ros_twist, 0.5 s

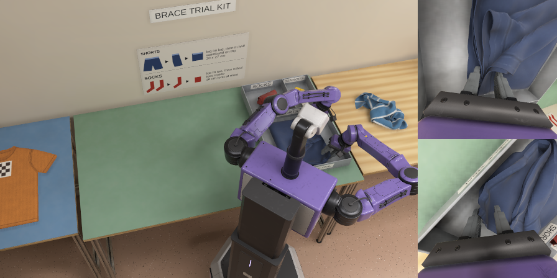R 466 -48 36, -12 38 -92, -27 88 39, 32. L 579 107 42, -30 23 -93, -73 56 38, 34. Base. Camera -878 -227 1770, 51 32 -80, 55 -83 1

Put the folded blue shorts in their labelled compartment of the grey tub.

right_twist: {linear: {x: 0.009, y: -0.024, z: 0.037}, angular: {x: -0.01, y: 0.00, z: -0.03}}
right_gripper: {position: 0.035}
left_twist: {linear: {x: 0.019, y: -0.021, z: 0.034}, angular: {x: -0.03, y: -0.02, z: 0.00}}
left_gripper: {position: 0.038}
cmd_vel: {linear: {x: 0.000, y: 0.000}, angular: {z: 0.000}}
